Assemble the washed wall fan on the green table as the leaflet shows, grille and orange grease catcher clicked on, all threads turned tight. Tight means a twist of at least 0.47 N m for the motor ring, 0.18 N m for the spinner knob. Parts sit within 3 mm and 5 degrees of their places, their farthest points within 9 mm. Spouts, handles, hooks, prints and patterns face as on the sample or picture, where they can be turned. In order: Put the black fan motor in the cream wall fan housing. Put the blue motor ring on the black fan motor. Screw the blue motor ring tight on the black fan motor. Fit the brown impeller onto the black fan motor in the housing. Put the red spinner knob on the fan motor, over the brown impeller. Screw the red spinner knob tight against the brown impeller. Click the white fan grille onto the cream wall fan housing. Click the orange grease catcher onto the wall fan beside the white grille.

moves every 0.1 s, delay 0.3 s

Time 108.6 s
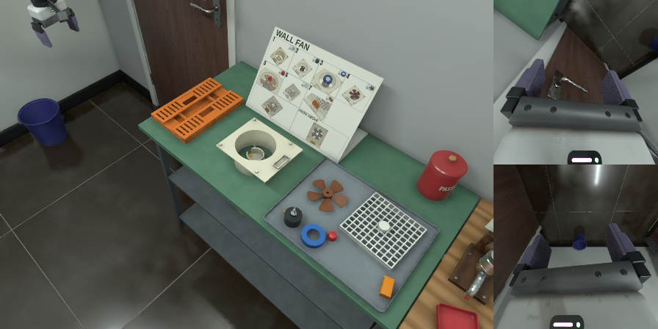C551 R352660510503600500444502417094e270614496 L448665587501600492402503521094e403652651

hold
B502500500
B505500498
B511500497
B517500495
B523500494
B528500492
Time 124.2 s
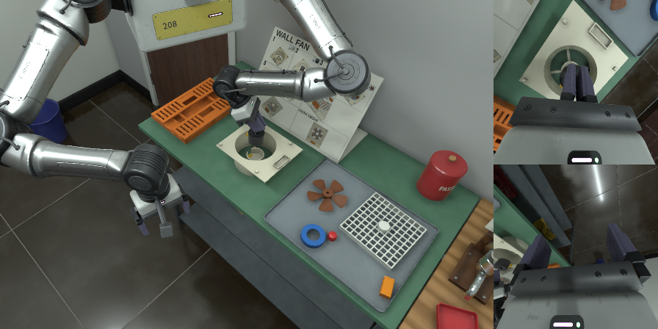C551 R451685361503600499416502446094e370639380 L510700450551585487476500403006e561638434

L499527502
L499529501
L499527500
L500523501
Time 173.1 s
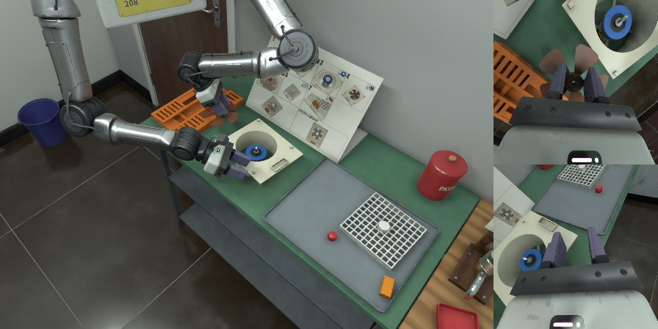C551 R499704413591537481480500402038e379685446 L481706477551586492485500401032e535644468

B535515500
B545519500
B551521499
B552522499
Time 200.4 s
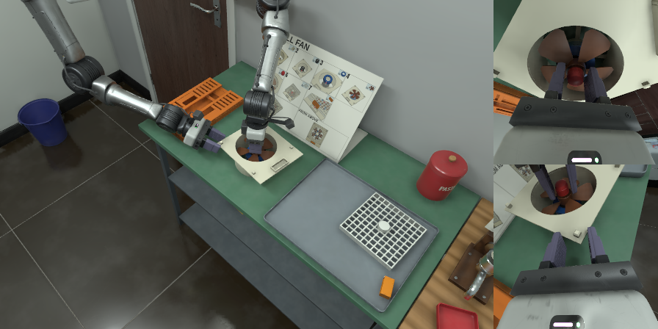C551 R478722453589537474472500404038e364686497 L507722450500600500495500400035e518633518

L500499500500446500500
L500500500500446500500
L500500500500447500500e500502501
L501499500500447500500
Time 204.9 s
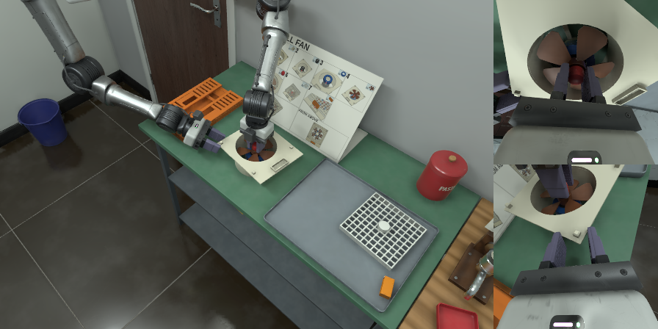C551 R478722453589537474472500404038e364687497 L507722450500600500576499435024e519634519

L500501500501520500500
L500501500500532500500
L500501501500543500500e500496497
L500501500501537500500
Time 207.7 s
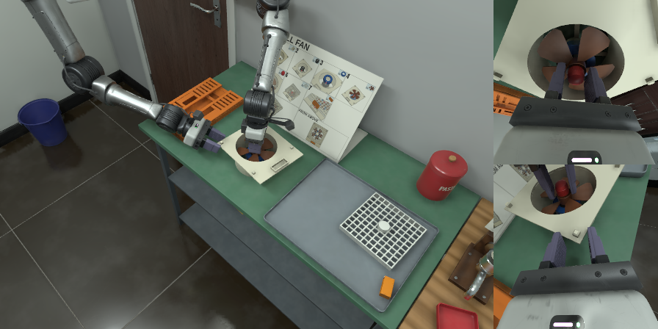C551 R478722453589537474472500404038e364686497 L507722450500600500487500401034e519633519

L500500500500446500500
L500499500500447500500
L500500501500447500500
L500500500500446500500e500502501
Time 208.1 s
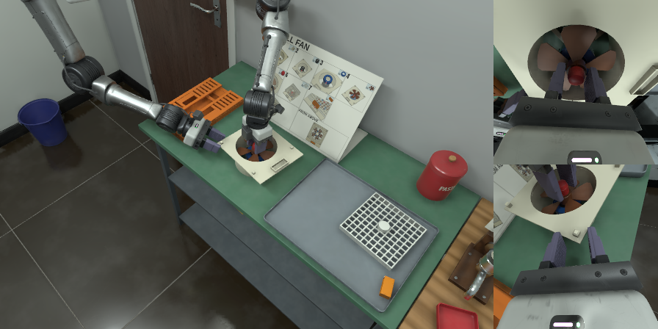C551 R478722453589538474472500404038e364686497 L507722450500600500562500422034e518634519

L500500499500446500500
L500500500500447500500
L500501501501447500500
L500500501501447500500e499503501
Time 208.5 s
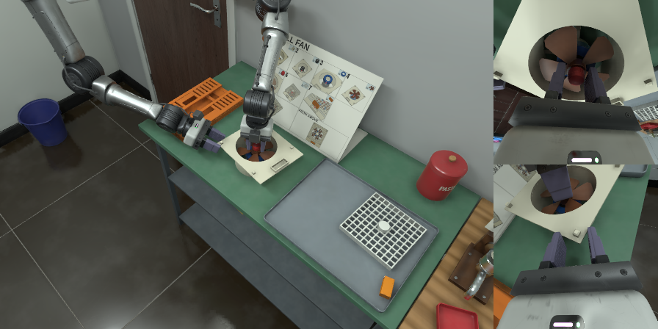C551 R478722453589538474472500404038e364686497 L507722450500600500599500490034e518636520

L500499499500447500500
L501500499500447500500
L500501501500447500500e499505502
L499500500500447500500
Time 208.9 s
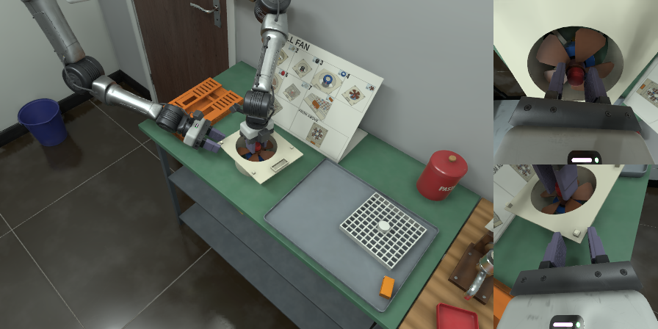C551 R478722453589537474472500404038e364686497 L507722450500600500570500571034e518638521

L500499499500446500500
L500500500500446500500e500503502
L500501501500447500485
L501500500500447500500
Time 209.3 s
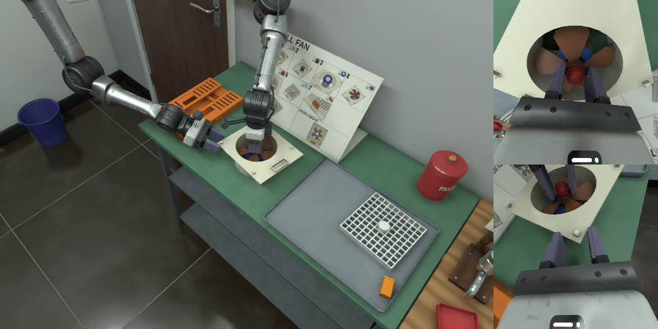C551 R478722453589537474472500404038e364686497 L507722450500600500508500600034e518640522

L500500500500450500500
L499500500500468500500
hold
hold
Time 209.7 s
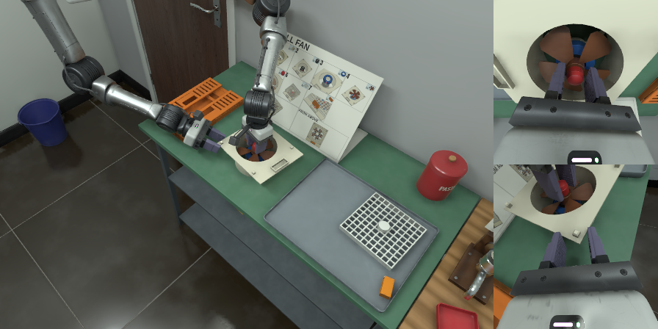C551 R478722453589537474472500404038e364687497 L507722450500600500434500575034e517642523

L500500500
hold
L500500500500500500493
L500500500500500500504
hold
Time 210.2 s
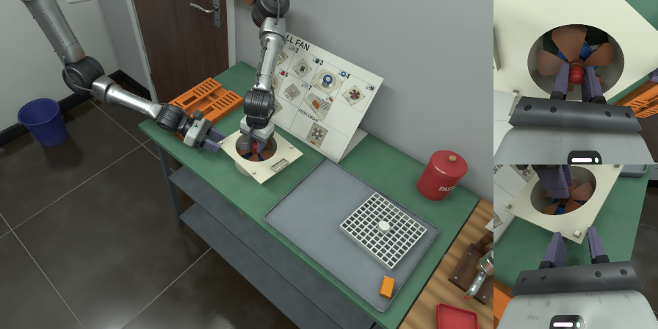C551 R478722453589537474472500404038e364687497 L507722450500600500416500554024e517643524

hold
L500500500500522500500e501495497
L500501500500544500500
L500501500500553500500
L500501500500553500500e501495497
L500501500500553500500
L500501500499553500500
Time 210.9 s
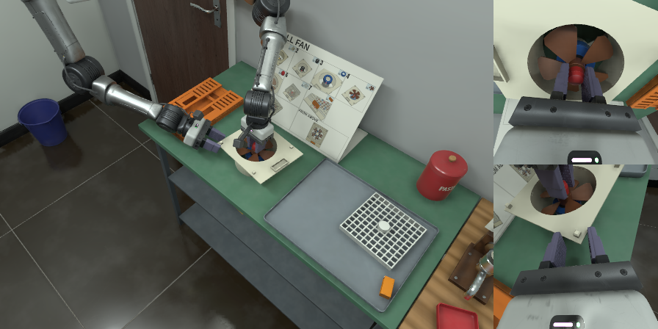C551 R478722453589537474472500404038e364686497 L507722450500600500437500578024e517641523

L500501500499554500500e502494497
L500501500499554500500
L500501500499553500500
L500501500499553500500
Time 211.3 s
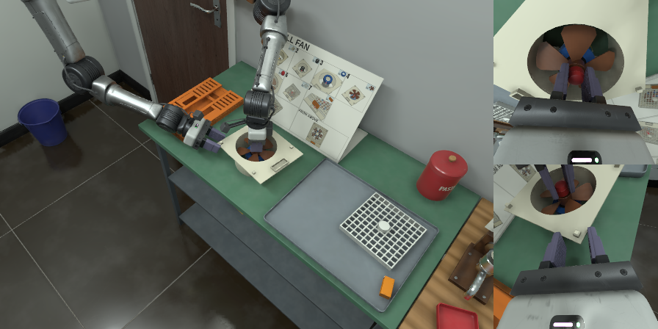C551 R478722453589537474472500404038e364686497 L507722450500600500512500599024e518640522

L500501500499553500500e501495497
L500501500500554500500
L500501500500554501500
L500501500500553501500
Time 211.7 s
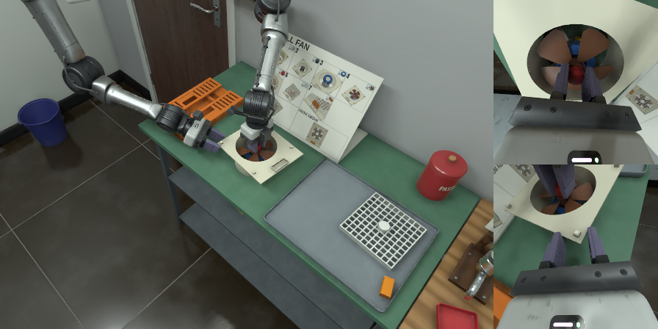C551 R478722453589537474472500404038e364687497 L507722450500600500579500561024e518638521

L500501500500553501500e500497497
L500501500500553501500
L500501500500554501500
L500501500500554501500e500496497
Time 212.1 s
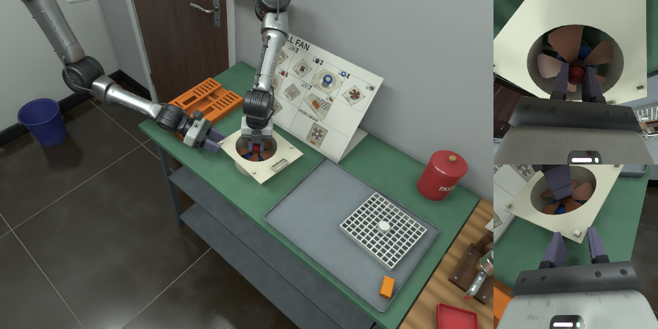C551 R478722453589537474472500404038e364686497 L507722450500600500599500485024e518636520

L500501500500553501500
L500501500500550500500
L500501500500538500500
L500501500500526500500
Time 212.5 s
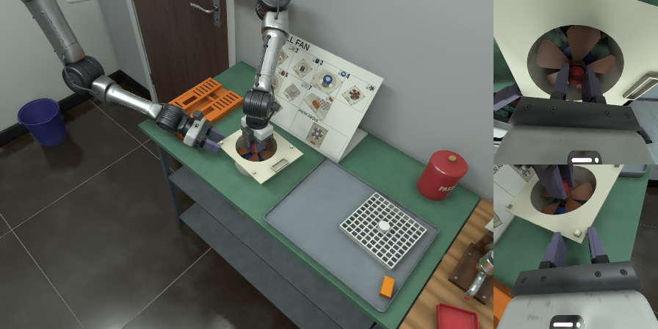C551 R478722453589537474472500404038e364686497 L507722450500600500558500419024e518634519

L500501500500519500500
L500501500500518500500
L500501500500518500500e500497497
L500501500500520500500
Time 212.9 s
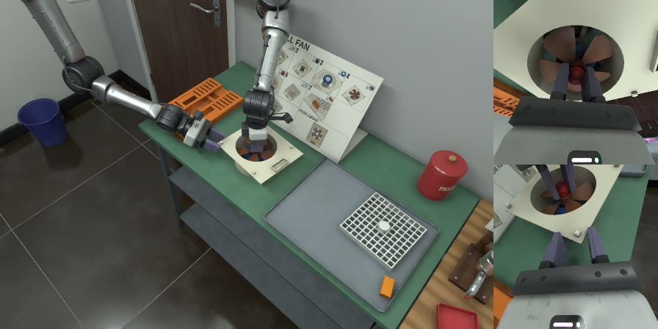C551 R478722453589537474472500404038e364686497 L507722450500600500504500400024e519633519

L500501500500532500500
L500501500500545500500
L500501500500551500500
L500501500500553500510e499496497
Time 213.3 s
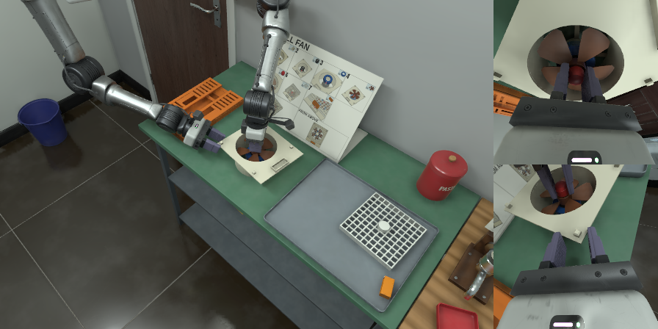C551 R478722453589537474472500404038e364687497 L507722450500600500476500403024e519632518

L500501500500554500500
L500501500500549500500
L499500500500531500500
L499499500500508500500
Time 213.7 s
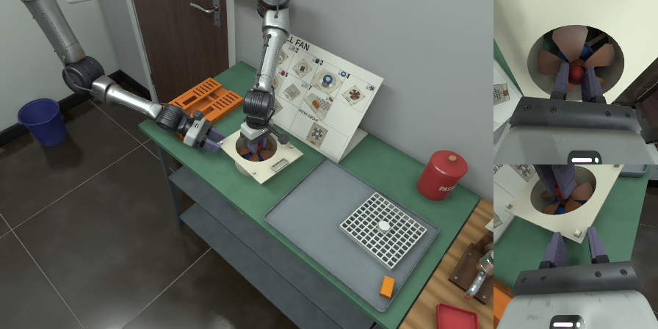C551 R478722453589537474472500404038e364686497 L507722450500600500417500444024e519632518

L500499500500480500500
L500500500500458500500e500500500
L500500500500448500500
L500500499500446500500
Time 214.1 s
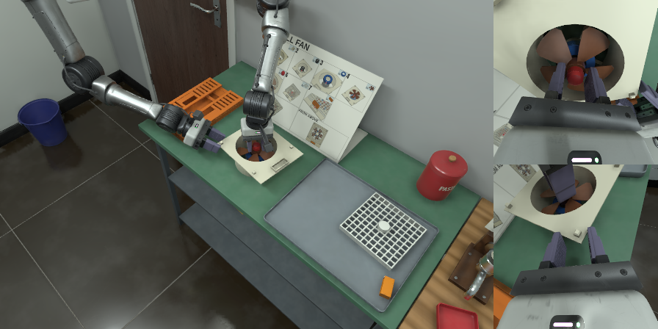C551 R478722453589537474472500404038e364686497 L507722450500600500401500486034e518631517

L500500500500447500500e500502501
L500500501500447500500
L500500500500447500500
L500501500501447500500e499503501
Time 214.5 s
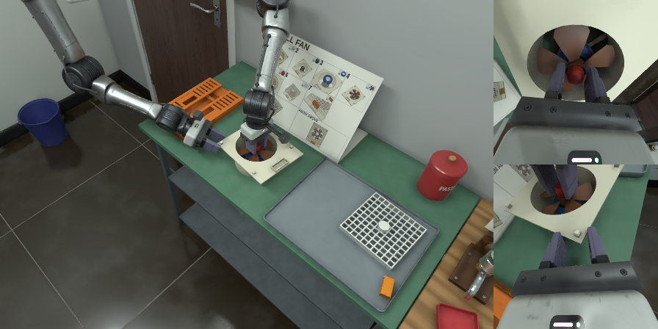C551 R478722453589537474472500404038e364686497 L507722450500600500434500425034e518632518

L500500500501447500500
L500499499500446500500
L500500500500446500500e500502502
L500500501500447500500
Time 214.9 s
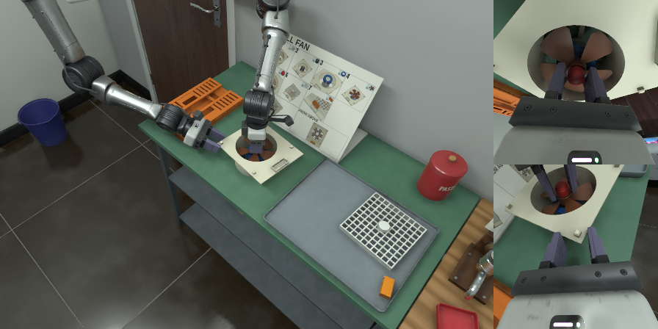C551 R478722453589537474472500404038e364686497 L507722450500600500506500400034e518633519

L500500500500447500500
L500500500500446500500e500503502
L500500500500446500500
L500500500500447500500
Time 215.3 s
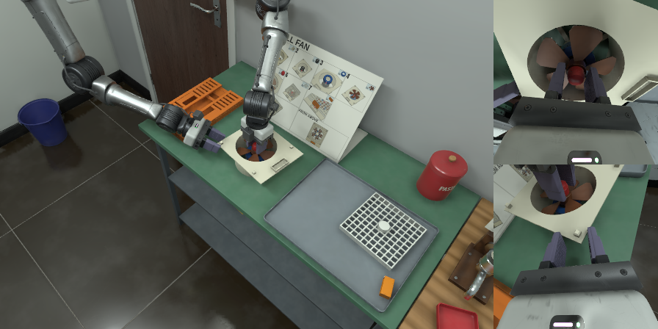C551 R478722453589537474472500404038e364686497 L507722450500600500576500435034e518634519

L500500500500447500500e500503502
L500500500500447500500
L501500500500447500500
L500501501500447500500e499503502
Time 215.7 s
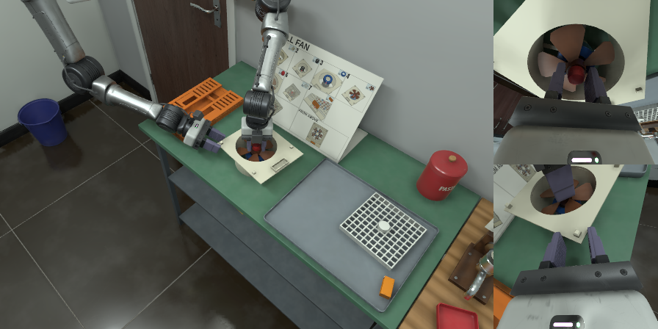C551 R478722453589537474472500404038e364687497 L507722450500600500598500519034e518637521

L500500500500446500500
L500500500500447500500
L500500500500447500500
L500500500500447500500e500503502
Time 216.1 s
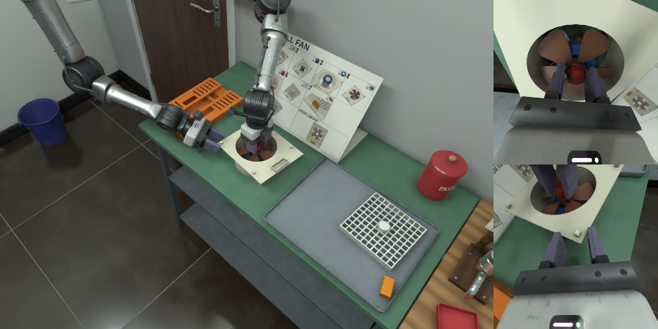C551 R478722453589537474472500404038e364686497 L507722450500600500555500583034e518638521

L500500500500447500500
L500500500500446500485
L500500501500446500500e499505503
L500500500500450500500
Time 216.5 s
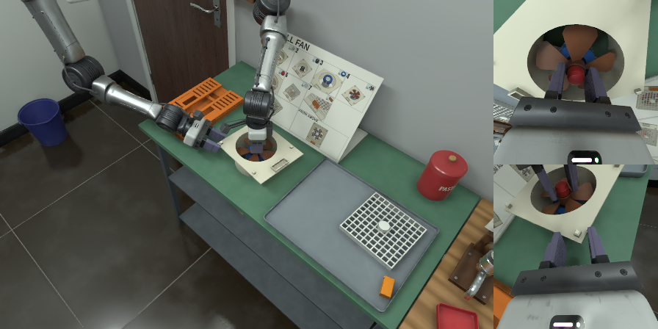C551 R478722453589537474472500404038e364686497 L507722450500600500489500599034e517640522

L500500500500469500500
L500501500500489500500
hold
L500501500500500500492
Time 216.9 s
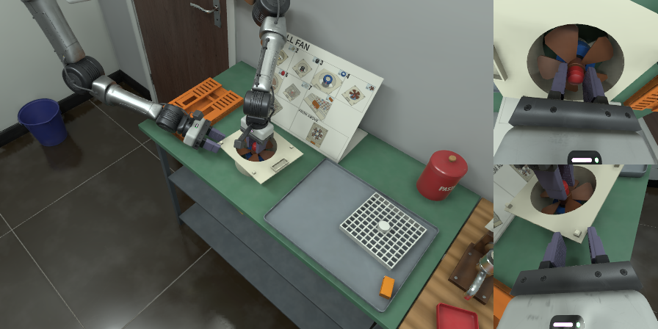C551 R478722453589537474472500404038e364687497 L507722450500600500422500562026e517642524

hold
hold
L500501500500522500500
L500501500500543500500e501494497
L500501500500550500500
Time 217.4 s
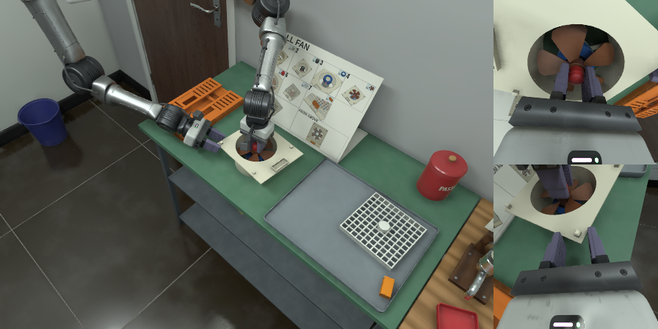C551 R478722453589537474472500404038e364687497 L507722450500600500416500554025e517642524

L500501500500548500500
L500501500500537500500
L500501500500525500500
L500501500500519500500
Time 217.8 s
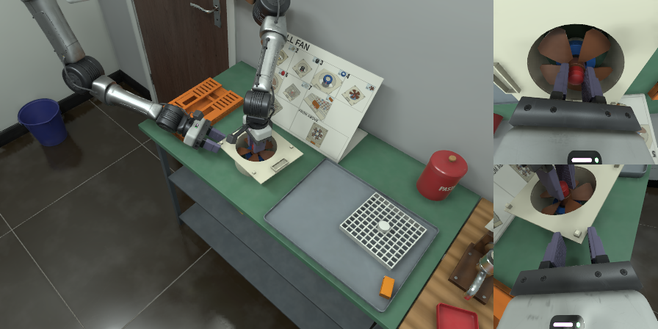C551 R478722453589537474472500404038e364686497 L507722450500600500459500591025e517641523

L500501500500517500500e501496498
L500501500500517500500
L500501500500517500500
L500501500500517500500
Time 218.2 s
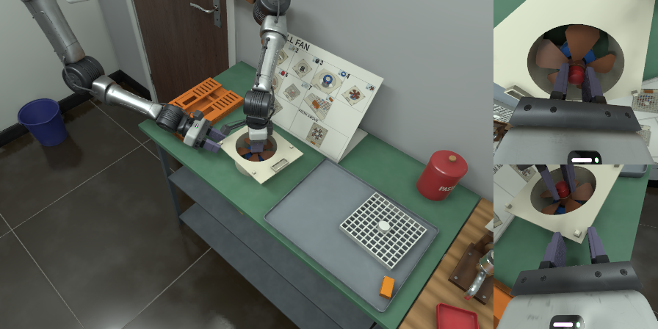C551 R478722453589537474472500404038e364686497 L507722450500600500495500600025e517640523

L500500500500494500500
hold
hold
hold
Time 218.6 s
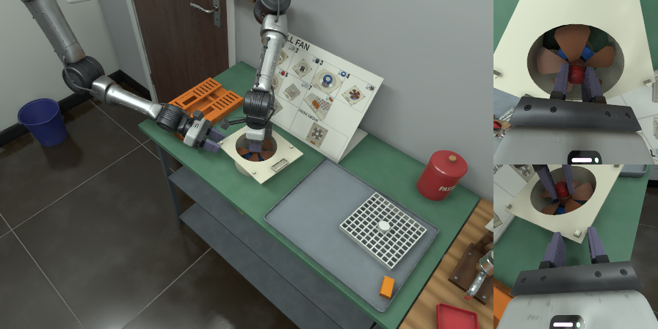C551 R478722453589537474472500404038e364686497 L507722450500600500517500599025e518639522

hold
L500500500500506500500
L500500500500511500500
L500500500500513500500
L500500500500513500500
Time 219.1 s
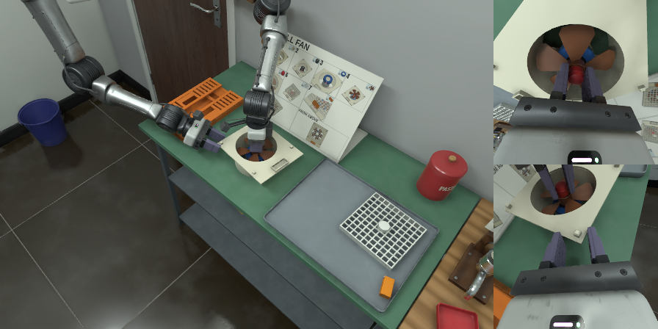C551 R478722453589537474472500404038e364686497 L507722450500600500507500600025e518640522

L500500500500513500500
L500500500500512500500
L500500500500508500500
hold
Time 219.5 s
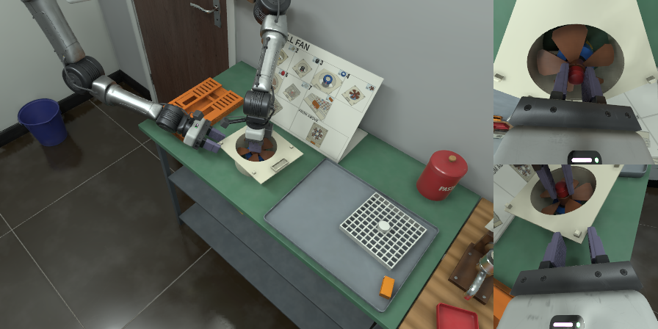C551 R478722453589537474472500404038e364686497 L507722450500600500526500597025e518639522

hold
L500500500500504500500
L500500500500509500500e501496498
L500500500500511500500
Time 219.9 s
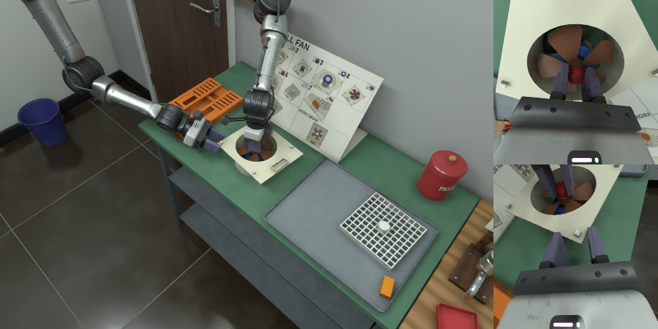C551 R478722453589537474472500404038e364686497 L507722450500600500535500594025e518639522

L500500500500510500500
hold
L500500500500502500500
hold
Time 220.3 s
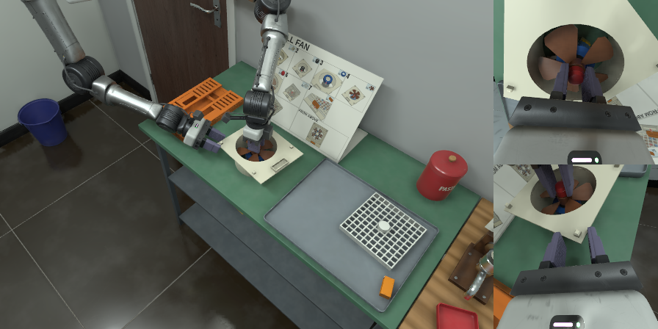C551 R478722453589537474472500404038e364687497 L507722450500600500546500589025e518638521

hold
L500500500500504500500
L500500500500508500500
L500500500500510500500
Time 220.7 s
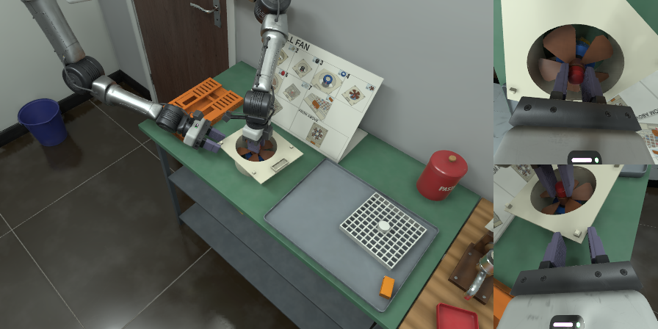C551 R478722453589537474472500404038e364687497 L507722450500600500549500587025e518638521

L500500500500510500500
L500500500500506500500
hold
hold
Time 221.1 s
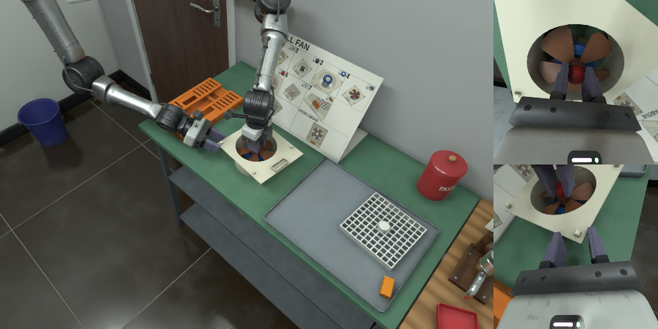C551 R478722453589537474472500404038e364687497 L507722450500600500559500581025e518638521

L500500500500505500500
L500500500500509500500
L500500500500510500500
L500500500500510500500
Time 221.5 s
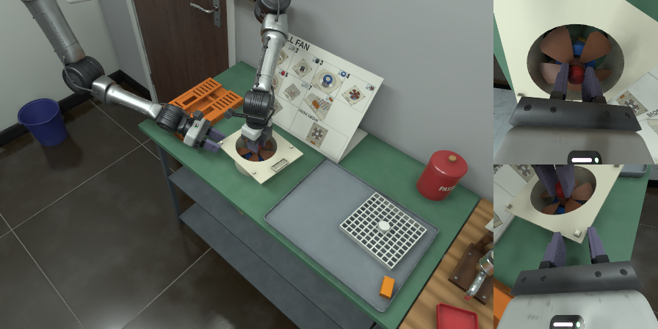C551 R478722453589537474472500404038e364687497 L507722450500600500563500578025e518638521

hold
L500500500500502500500
hold
hold
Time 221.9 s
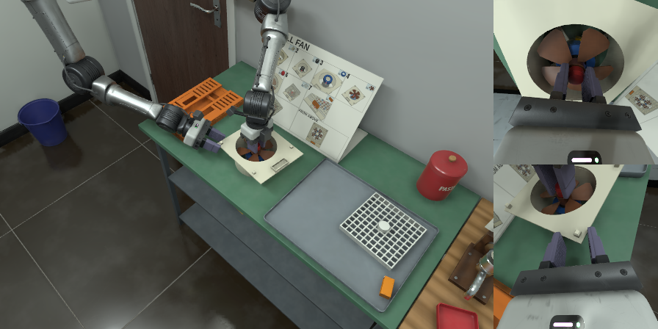C551 R478722453589537474472500404038e364687497 L507722450500600500573500568025e518638521

L500500500500518500500
L500501500500535500500e500495497
L500501500500541500500
L500501500500542500500
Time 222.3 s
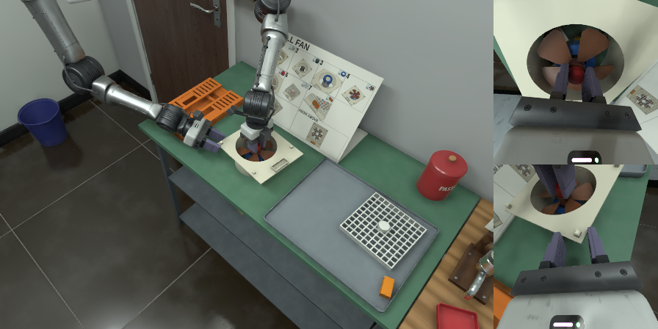C551 R478722453589537474472500404038e364687497 L507722450500600500580500560025e518638521

L499501500500543500500
L499501501500541500500
R500500500500500500500 L500500500500495500500
hold
